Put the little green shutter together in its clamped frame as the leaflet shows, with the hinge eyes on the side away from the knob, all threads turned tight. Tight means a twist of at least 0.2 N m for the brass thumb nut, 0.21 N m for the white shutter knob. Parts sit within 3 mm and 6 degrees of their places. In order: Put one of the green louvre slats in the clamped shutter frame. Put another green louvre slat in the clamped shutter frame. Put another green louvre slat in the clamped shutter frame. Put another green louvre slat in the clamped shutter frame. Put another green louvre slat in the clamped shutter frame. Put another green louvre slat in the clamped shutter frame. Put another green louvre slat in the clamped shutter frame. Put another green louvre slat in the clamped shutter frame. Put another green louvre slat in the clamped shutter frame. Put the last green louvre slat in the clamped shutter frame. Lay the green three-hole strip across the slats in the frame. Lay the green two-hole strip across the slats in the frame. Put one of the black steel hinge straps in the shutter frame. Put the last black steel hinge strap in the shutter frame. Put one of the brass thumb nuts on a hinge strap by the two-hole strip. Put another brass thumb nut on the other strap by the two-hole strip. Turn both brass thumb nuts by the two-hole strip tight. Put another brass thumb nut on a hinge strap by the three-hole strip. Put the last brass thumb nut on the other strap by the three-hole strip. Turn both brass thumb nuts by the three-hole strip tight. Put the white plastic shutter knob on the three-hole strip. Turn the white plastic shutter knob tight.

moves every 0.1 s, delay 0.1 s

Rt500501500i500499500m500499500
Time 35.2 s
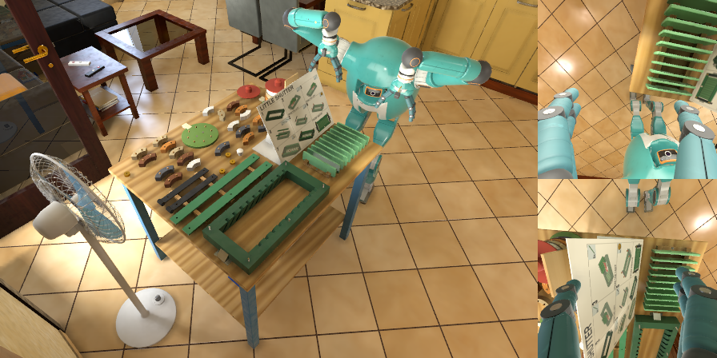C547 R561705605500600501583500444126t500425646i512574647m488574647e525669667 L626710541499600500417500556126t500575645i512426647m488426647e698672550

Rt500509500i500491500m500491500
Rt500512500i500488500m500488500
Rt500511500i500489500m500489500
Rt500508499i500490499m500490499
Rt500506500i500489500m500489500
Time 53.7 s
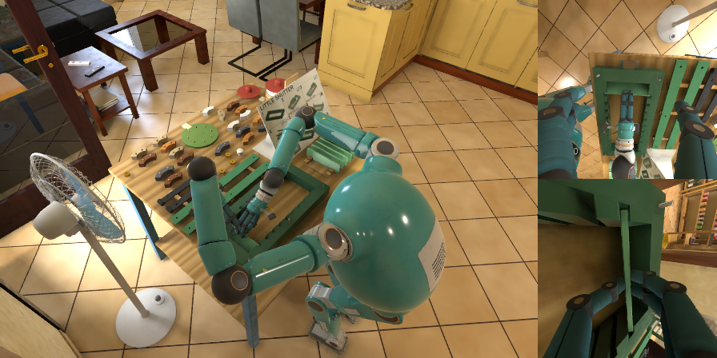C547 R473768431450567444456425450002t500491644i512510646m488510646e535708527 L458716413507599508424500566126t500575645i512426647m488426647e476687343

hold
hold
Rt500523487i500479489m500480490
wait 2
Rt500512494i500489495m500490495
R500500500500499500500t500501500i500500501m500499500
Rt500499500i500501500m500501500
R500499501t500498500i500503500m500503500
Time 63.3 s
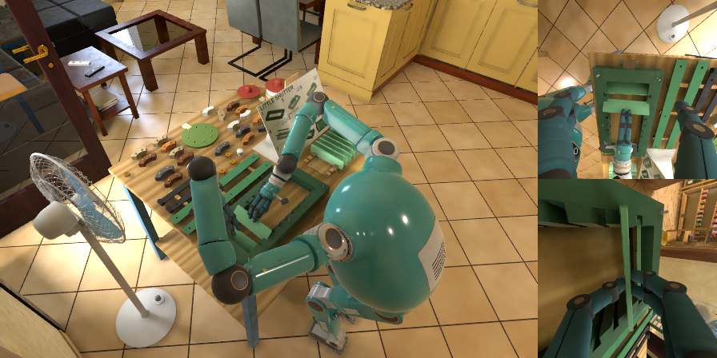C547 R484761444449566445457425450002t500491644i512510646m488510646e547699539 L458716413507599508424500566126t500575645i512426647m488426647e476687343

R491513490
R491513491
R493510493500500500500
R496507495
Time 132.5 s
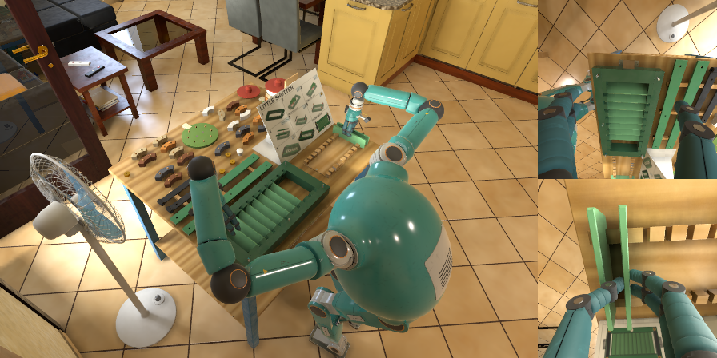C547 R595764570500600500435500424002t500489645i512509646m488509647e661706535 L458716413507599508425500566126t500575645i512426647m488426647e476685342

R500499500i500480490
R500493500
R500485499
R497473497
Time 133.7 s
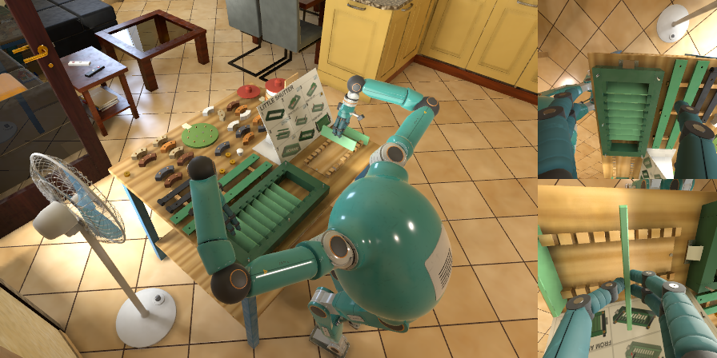C547 R576748548482597482436475427002t500490645i512509646m488509647e657704538 L458716413507599508425500566126t500575645i512426647m488426647e476685342

R465503459488500512500
R465504459488500511500
R465503459488501512500
R464503459488501512500
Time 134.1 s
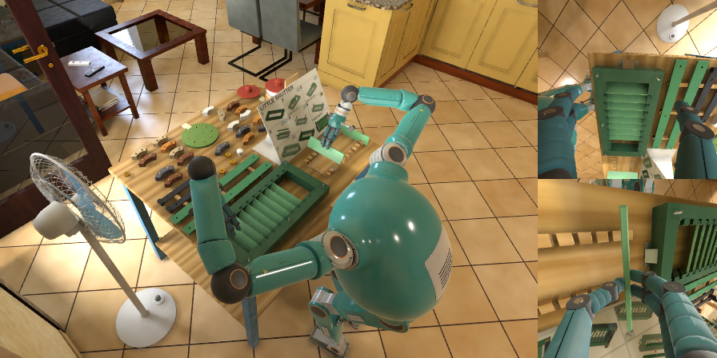C547 R560749530467588467442453433002t500490645i512509646m488509647e654704540 L458716413507599508425500566126t500575645i512426647m488426647e476685342

R465504459488500512500
R465504459488500512500
R465504460489501511500
R467507463491501510500
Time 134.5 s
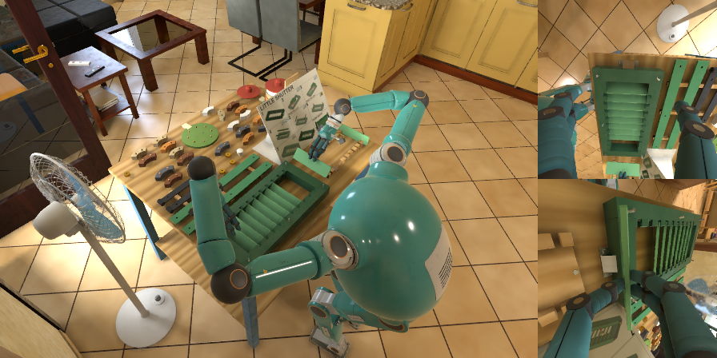C547 R544750512453575453451434443002t500490645i512509646m488509647e647701544 L458716413507599508425500566126t500575645i512426647m488426647e476685342

R471509467493501508500
R479510476496500504500
R487509486498500502500
R494505494
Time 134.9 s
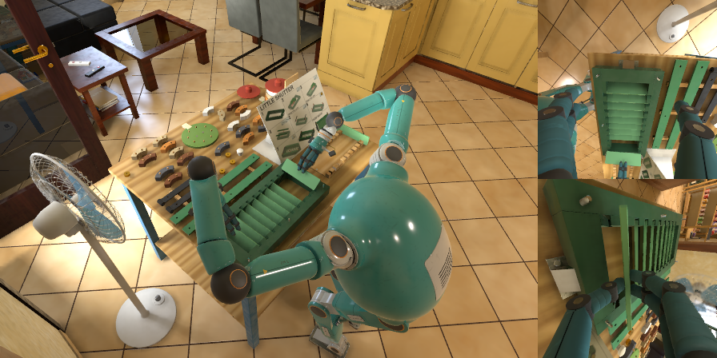C547 R533753499447566447457425449002t500490645i512509646m488509647e635697549 L458716413507599508425500566126t500575645i512426647m488426647e476685342

hold
hold
hold
hold
R499503499501501500500
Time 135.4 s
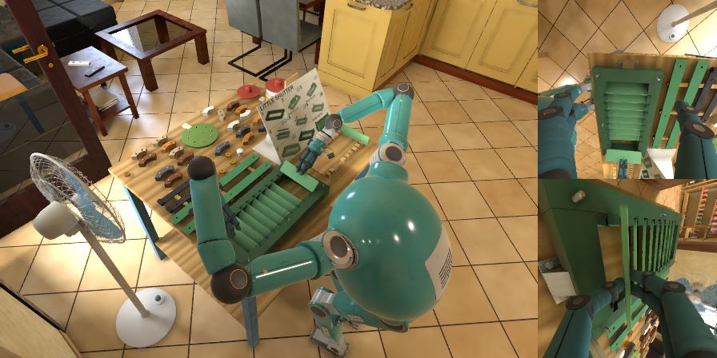C547 R532754498446566447457425450002t500490645i512509646m488509647e633697550 L458716413507599508425500566126t500575645i512426647m488426647e476685342

R497505497502502501500
R496506496
R496506495
R497505495e492495501
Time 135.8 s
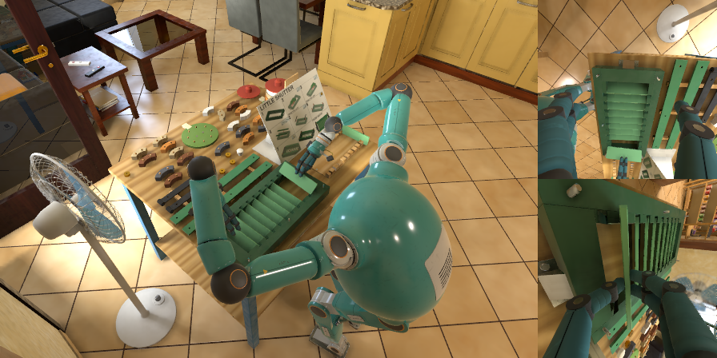C547 R531756497445566449457425449002t500490645i512509646m488509647e631696551 L458716413507599508425500566126t500575645i512426647m488426647e476685342

R499504495
R498504495
R497506495500499500500
R494507496498497498500
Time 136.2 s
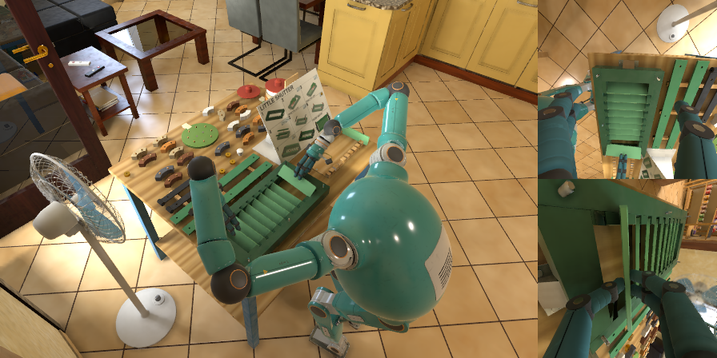C547 R530758495445566449457425449002t500490645i512509646m488509647e628695551 L458716413507599508425500566126t500575645i512426647m488426647e476685342

R492508497497496496500
R494505498
R498502499
hold
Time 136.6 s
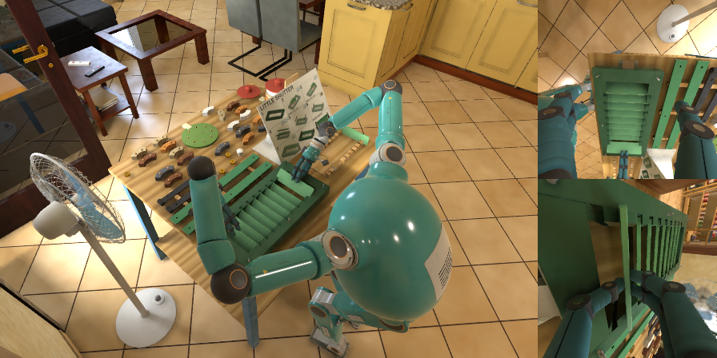C547 R527761493449566445457425450002t500490645i512509646m488509647e621694552 L458716413507599508425500566126t500575645i512426647m488426647e476685342

hold
hold
R500500500500499500500t500519490i500484493m500483492
Rt500507497i500494498m500494498
Rt500499500i500501500m500501500
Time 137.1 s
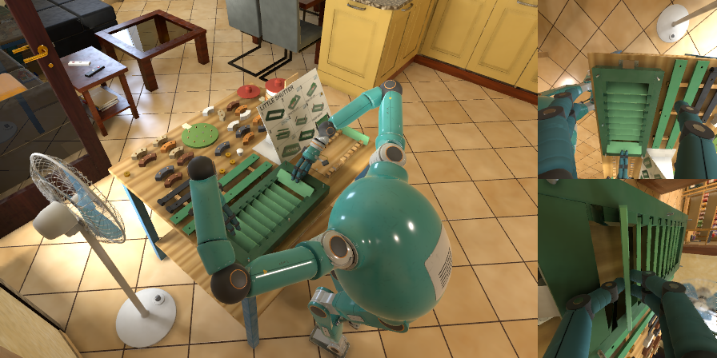C547 R527761493449566445457425449002t500490645i512509646m488509647e621694553 L458716413507599508425500566126t500575645i512426647m488426647e476685342

R500499501t500498500i500502500m500502500
R502497502t500497500i500503500m500503500
R504495505t500497499i500503499m500503499
R508489508
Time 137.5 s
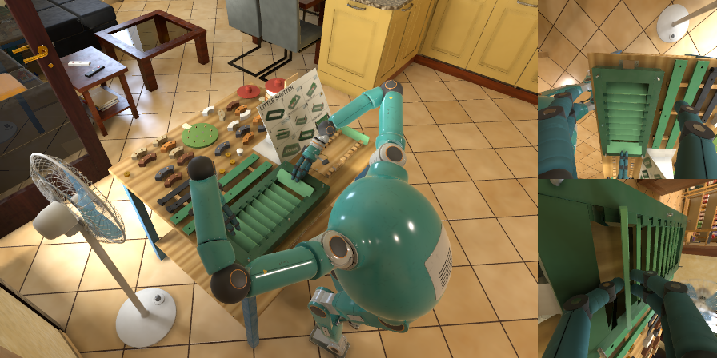C547 R528760494449566445457425449008t500486645i512512647m488512647e622694552 L458716413507599508425500566126t500575645i512426647m488426647e476685342

R512484513t500499500i500502500m500503500
R517478519501500499500i500502500
R522475524502500498500t500499501
R528482531505500495500m500501500
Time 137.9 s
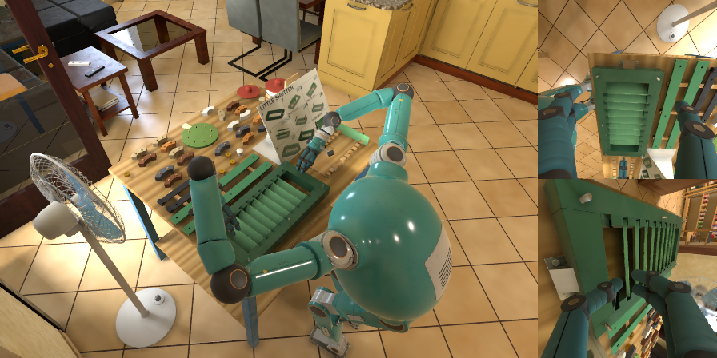C547 R534752501450567446456426449012t500485645i512514646m488514647e632696550 L458716413507599508425500566126t500575645i512426647m488426647e476685342

R532493537509500492500
R534499540510500490500
R536501541511500490500
R536502541511500490500e519510490
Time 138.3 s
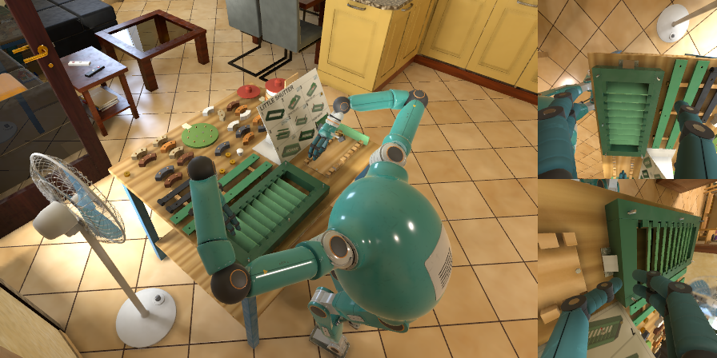C547 R549749517458579455449438441014t500484645i512515646m488515647e646700544 L458716413507599508425500566126t500575645i512426647m488426647e476685342

R536503542511500489500e514509492
R535503542512499489500e512506493
R535503542512499489500e511503493
R535502542512500489500e509503494
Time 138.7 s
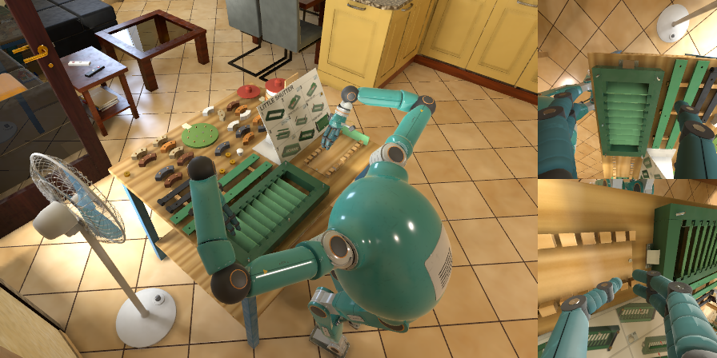C547 R565750535471590469441457431014t500484645i512515646m488515647e654704540 L458716413507599508425500566126t500575645i512426647m488426647e476685342

R536503542512500489500e508502494
R535503542512500489500e507502495
R535503541511500489500e507501495
R535503541511500489500e505500496
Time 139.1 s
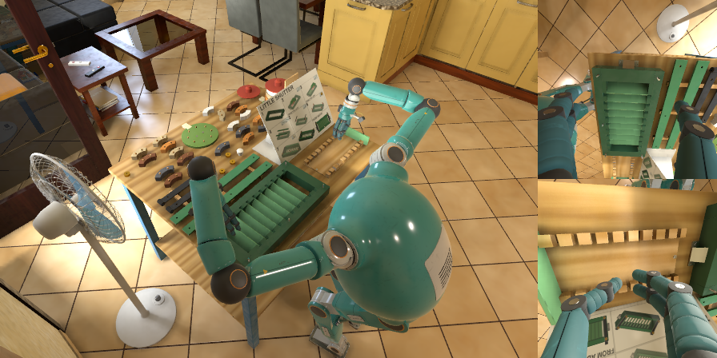C547 R581751553485598484436478426014t500484645i512515646m488515647e658706537 L458716413507599508425500566126t500575645i512426647m488426647e476685342

R535504541512500490500e504500496
R532508539510500492500e505499495
R528511534507500494500e504500496
R520511524504500496500
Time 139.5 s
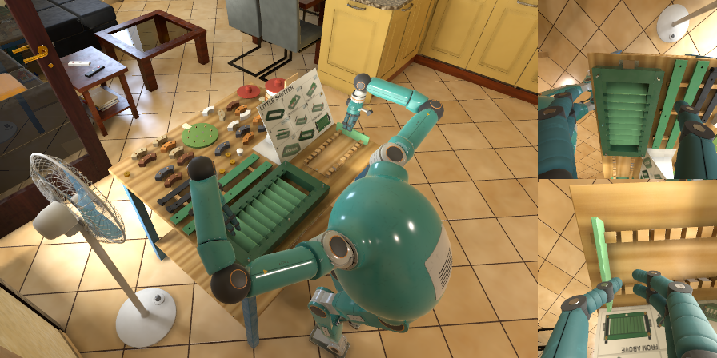C547 R596754570498600498434497425014t500484645i512515646m488515647e661706535 L458716413507599508425500566126t500575645i512426647m488426647e476685342

R512509515
R506506507
hold
hold
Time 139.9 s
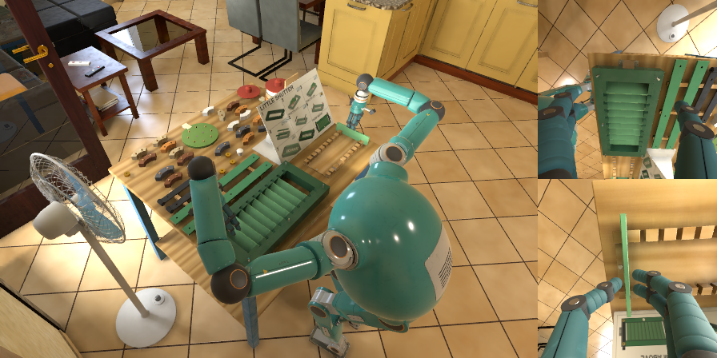C547 R601757576500600500434500424014t500484645i512515646m488515647e662706534 L458716413507599508425500566126t500575645i512426647m488426647e476685342

hold
hold
R499503500
R499507500
R500511500
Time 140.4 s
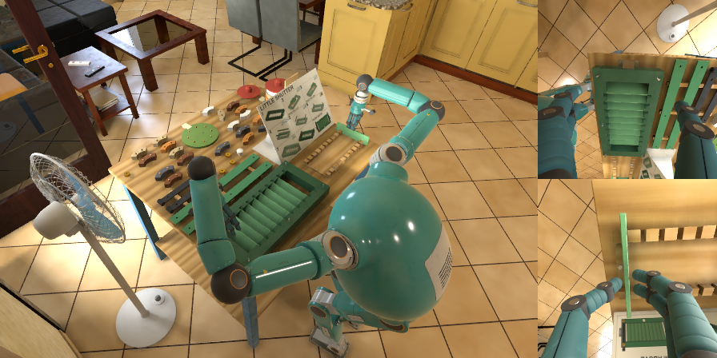C547 R601758576500600500434500424014t500484645i512515646m488515647e662706534 L458716413507599508425500566126t500575645i512426647m488426647e476685342

R500514500
R500512500
R500508500t500504500i500497500m500496500
R500504500t500505500i500496501m500495500
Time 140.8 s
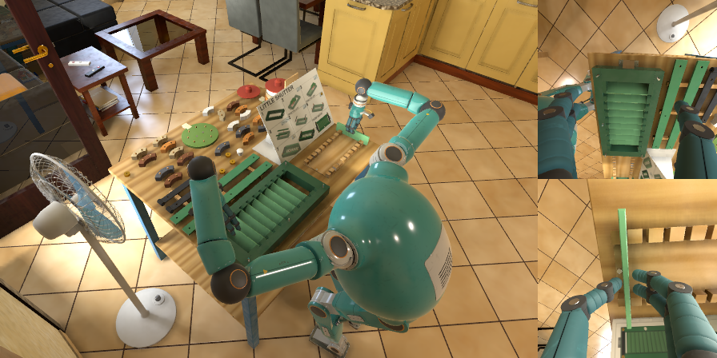C547 R601763576500600500434500424014t500484645i512515646m488515647e662706534 L458716413507599508425500566126t500575645i512426647m488426647e476685342

Rt500505500m500495500
Rt500505500i500495500m500494500
Rt500500499i500494500m500499500
Rt500501499i500498499m500498499
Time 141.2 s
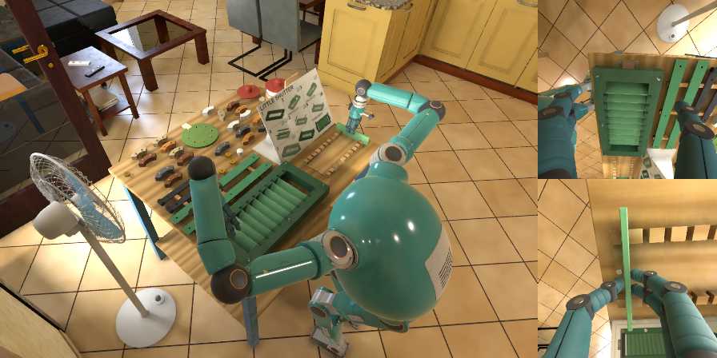C547 R601764576500600500435500424005t500488646i512511647m488511647e662706534 L458716413507599508425500566126t500575645i512426647m488426647e476685342

Rt500512495i500492496m500491496
Rt500522489i500486492m500484492
Rt500528484i500480490m500479490
R500499500i500480490
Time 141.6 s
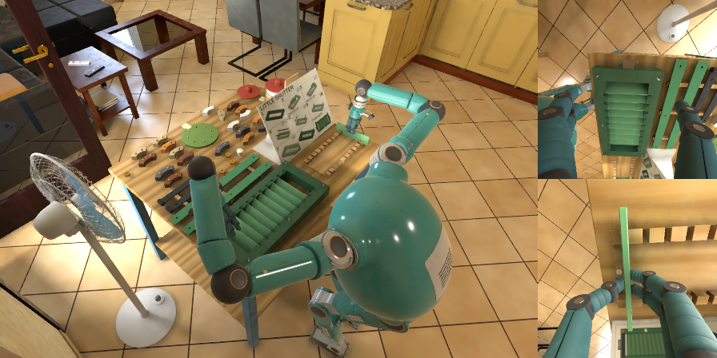C547 R601764576500600500435500424002t500490645i512509646m488509646e662706534 L458716413507599508425500566126t500575645i512426647m488426647e476685342

R500493500t500525485m500479489
R499485500
R497474497e497502503
R494466492499500501500
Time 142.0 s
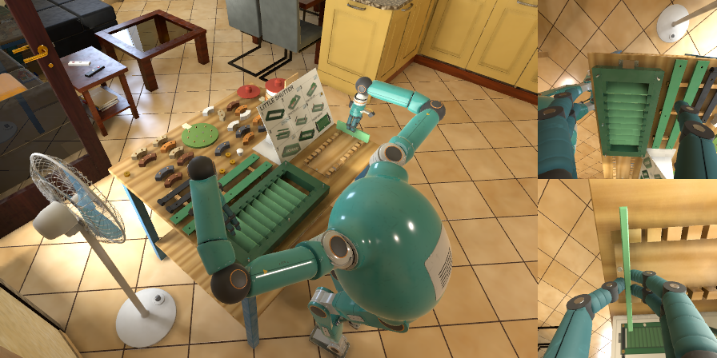C547 R600759576500600500434500425002t500491645i512509646m488509646e662706534 L458716413507599508425500566126t500575645i512426647m488426647e476685342

R486469483497500503500
R478477475494500505500
R471489467491500508500
R468498462489500510500e497502503
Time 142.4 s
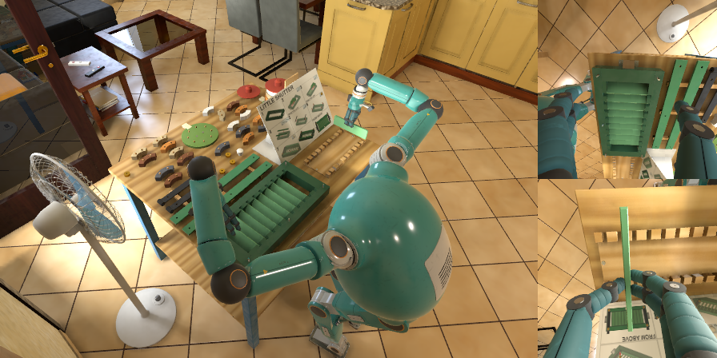C547 R593747567494600494435492425002t500491645i512509646m488509646e660705535 L458716413507599508425500566126t500575645i512426647m488426647e476685342

R466502460489500511500e498505503
R465503460488500511500e498504503
R465503460488501511500e497502503
R466503460488501512500
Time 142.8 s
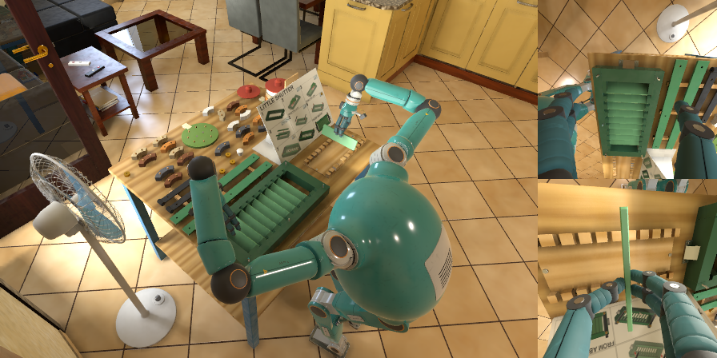C547 R577748550478595478437469428002t500491645i512509646m488509646e659706537 L458716413507599508425500566126t500575645i512426647m488426647e476685342

R466502460488500512500
R466503460488500512500
R465504460488501512500
R465503460488501512500e491500507
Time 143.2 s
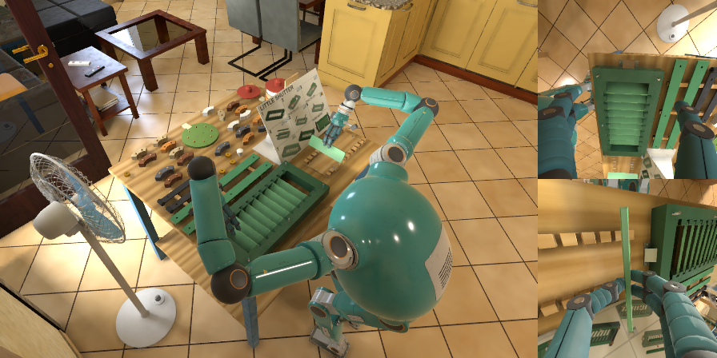C547 R562749532463585463444448436002t500491645i512509646m488509646e657706538 L458716413507599508425500566126t500575645i512426647m488426647e476685342

R465503460488500512500e488499509
R466504460489500512500
R468507463490501509500
R472509468493501507500
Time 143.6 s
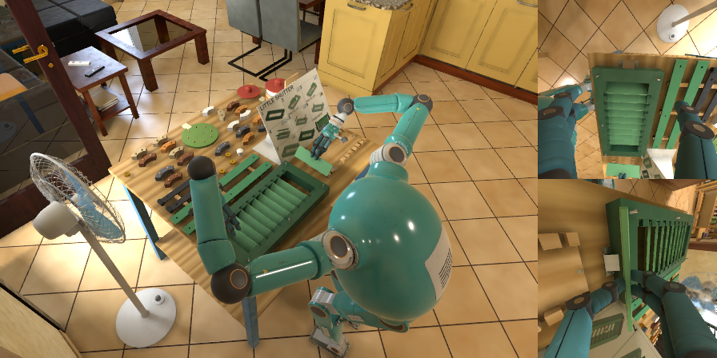C547 R547750514450571450454430446002t500491645i512509646m488509646e651704542 L458716413507599508425500566126t500575645i512426647m488426647e476685342

R480510478496500504500
R488509487
R495506494
hold
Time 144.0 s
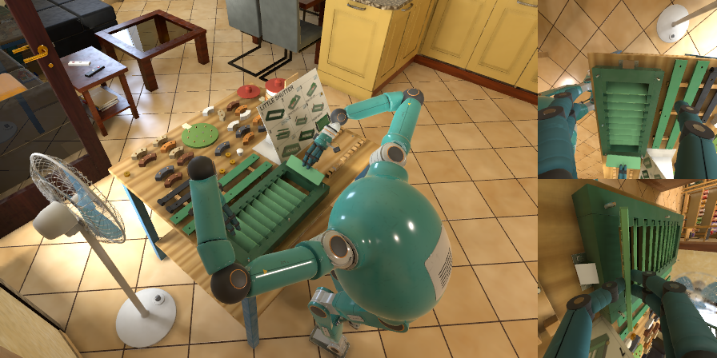C547 R539754505447566447457425450002t500491645i512509646m488509646e643700546 L458716413507599508425500566126t500575645i512426647m488426647e476685342

R500500500500501501500
hold
hold
R498503499501500501500
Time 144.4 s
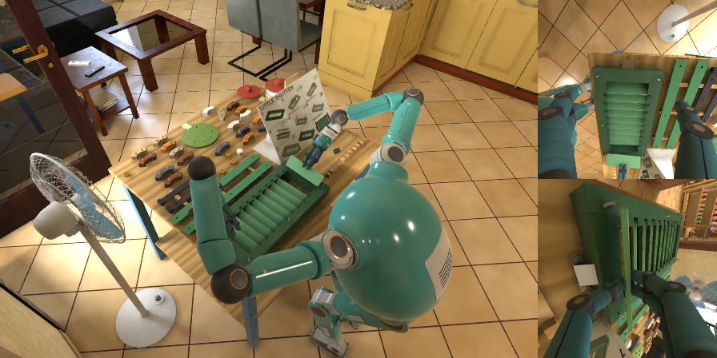C547 R539754505446566447457425450002t500491645i512509646m488509646e643700546 L458716413507599508425500566126t500575645i512426647m488426647e476685342

R496505496502501501500
R495506494501501501500
R496507494
R497506495
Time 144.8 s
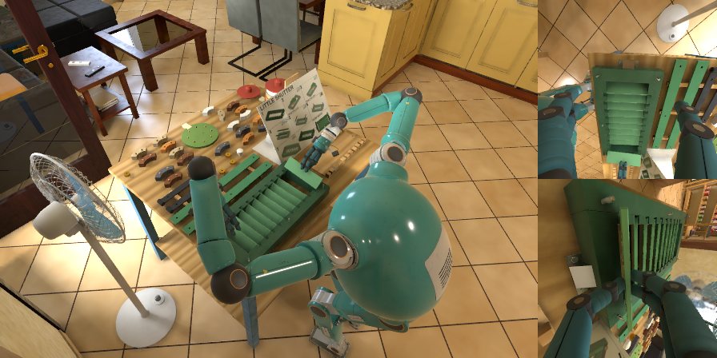C547 R537756504445566449458425450002t500491645i512509646m488509646e641699547 L458716413507599508425500566126t500575645i512426647m488426647e476685342

R499504496
R499505495
R497506496
R495505498499498498500
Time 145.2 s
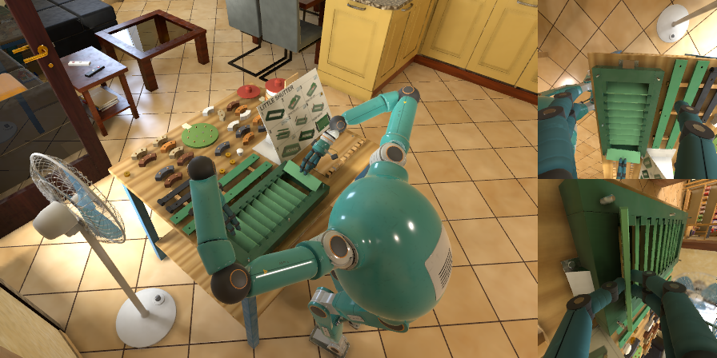C547 R536758502444566449458425449002t500491645i512509646m488509646e639699548 L458716413507599508425500566126t500575645i512426647m488426647e476685342

R494503500497496497500
R496501501498497498500
hold
R500500500
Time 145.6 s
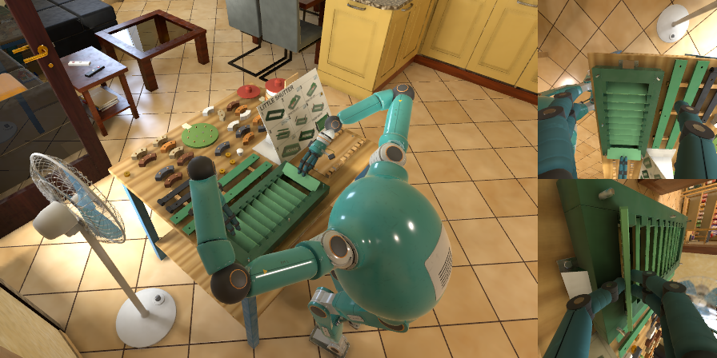C547 R535760501449566445457425450002t500491645i512509646m488509646e634697550 L458716413507599508425500566126t500575645i512426647m488426647e476685342

R500500500500500500500
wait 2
Rt500513494i500489495m500489495
Rt500499500i500499500m500499500
Rt500499500i500501500m500501500
Rt500498500i500503500m500503500
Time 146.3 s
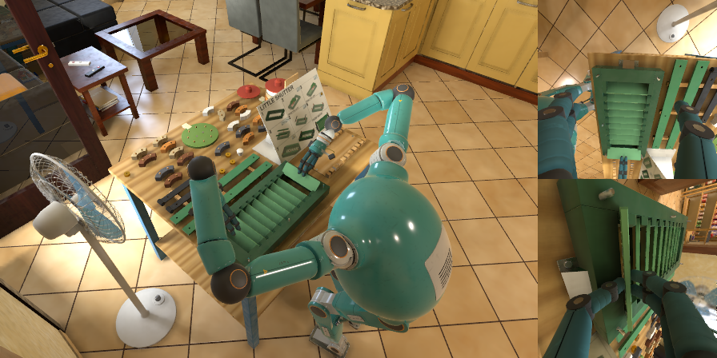C547 R535760501449566445457425450003t500489645i512510646m488510647e633697550 L458716413507599508425500566126t500575645i512426647m488426647e476685342

R502498502t500498500i500504500m500504500
R504495504
R508489508i500502500
R511484512t500497500i500503500m500503500
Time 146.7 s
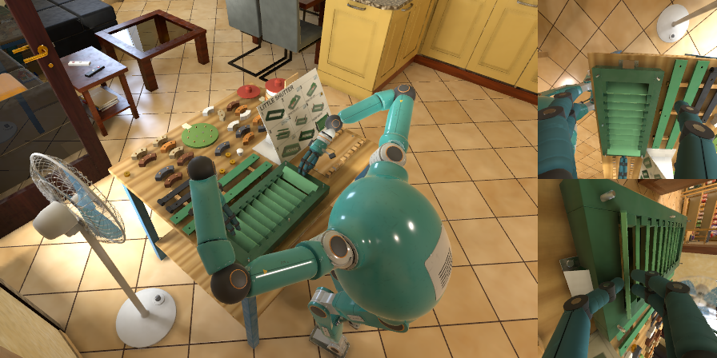C547 R535759502448566445457425450010t500487645i512514647m488513647e635698549 L458716413507599508425500566126t500575645i512426647m488426647e476685342

R511478514501498500500t500488500i500511500m500511500
R507475514502496500500t500482500i500516500m500516500
R495482507505492500500i500514500m500514500
R481492499508488500500
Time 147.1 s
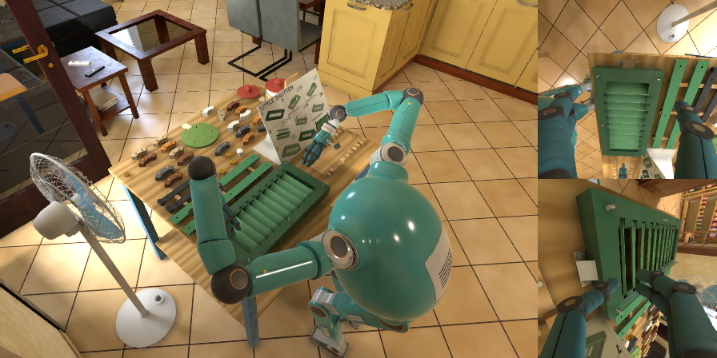C547 R540750508450567445459425448029t500476645i512522647m488522647e642699546 L458716413507599508425500566126t500575645i512426647m488426647e476685342

R472498494510485500500
R470501492510484500500e448477509
R470501491510484500500
R470500492511484501500
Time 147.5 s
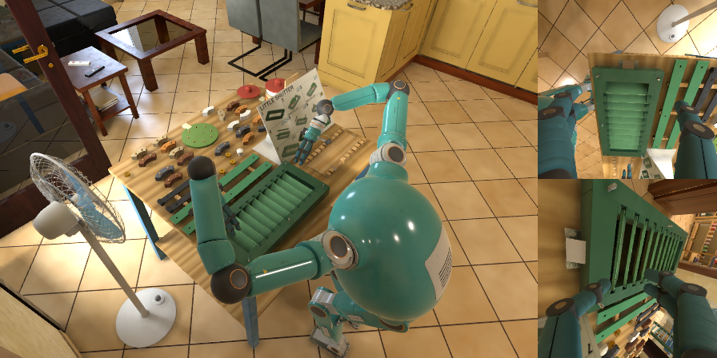C547 R530748506462574445472434431046t500468645i512531647m488531647e625692551 L458716413507599508425500566126t500575645i512426647m488426647e476685342

R470502491511484501500
R469502491510484501500
R469501491510484501500
R470501492511484501500e453488488
